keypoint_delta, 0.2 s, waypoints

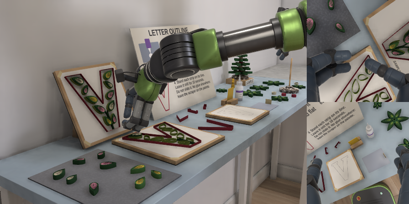R 386 125 1198, -47 78 42, 83 24 50, 126, tips 0 -75 146, 12 74 147, -12 74 147. L -67 254 813, -46 87 19, -22 -32 92, 21, tips 0 20 129, 12 -19 131, -12 -18 130. Base. Camera 330, 0 24 97, 100 1 0

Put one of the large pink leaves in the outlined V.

R500500500 L474495463515513487515506475t500499501i500500500m500500500 B500500500
